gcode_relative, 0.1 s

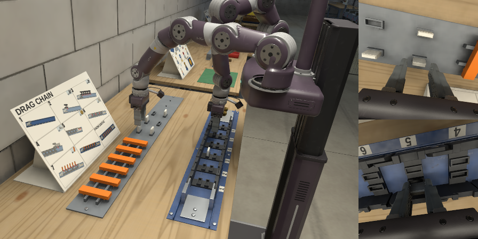R 230 -48 51, 1 0 -100, 0 100 0, 27. L 555 34 64, 0 0 -100, 0 100 0, 42. Base. Camera 136 1147 656, 19 -88 -44, -97 -25 7

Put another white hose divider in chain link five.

T1 G91 G1 X0.5 Y-2.0 Z-2.8 A0.2 B0.1 C-0.3 S1.3
T2 G91 G1 X0.1 Y1.0 Z-7.9
